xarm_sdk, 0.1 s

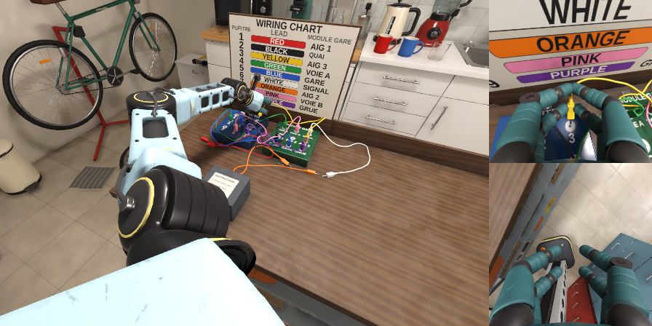R 396 -284 195, 0 0 -100, -23 -97 0, 25, tips 19 -20 131, 19 20 131, -19 20 131, -19 -20 131. L 468 772 88, 70 39 -60, 49 -87 0, 0, tips 19 6 128, 19 -3 127, -19 -10 130, -19 12 130. Base. Head 66 44. Camera 86 77 532, 29 66 -69, 92 -40 0
right.set_servo_cartesian([396.2, -284.3, 195.1, 180.0, 0.0, -13.2])
right.set_gripper_position(187)
right.move_thumb(18.5, -20.4, 130.9)
right.move_index(18.6, 20.3, 130.7)
right.move_middle(-18.6, 20.4, 130.9)
right.move_ring(-18.6, -20.4, 130.9)
left.set_servo_cartesian([468.4, 772.0, 88.2, 179.7, -53.0, 29.7])
left.set_gripper_position(0)
left.move_thumb(18.7, 6.3, 127.8)
left.move_index(18.6, -3.4, 126.5)
left.move_middle(-18.6, -10.0, 130.3)
left.move_ring(-18.6, 11.6, 130.4)
base.move(0.0, 0.0, 0.0)
head.move(66.2, 43.5)

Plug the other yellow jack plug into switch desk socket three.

right.set_servo_cartesian([396.1, -284.3, 195.1, 180.0, 0.0, -13.2])
right.set_gripper_position(186)
right.move_thumb(18.5, -20.9, 130.7)
right.move_index(18.6, 21.0, 130.5)
right.move_middle(-18.6, 20.8, 130.8)
right.move_ring(-18.6, -20.9, 130.8)
left.set_servo_cartesian([467.3, 771.5, 87.1, 180.0, -55.3, 29.5])
left.move_thumb(18.7, 2.9, 126.9)
left.move_index(18.6, 2.1, 123.6)
left.move_middle(-18.6, 3.9, 123.9)
left.move_ring(-18.6, -2.4, 124.0)
base.move(-0.1, 0.0, 0.0)
head.move(66.1, 43.5)
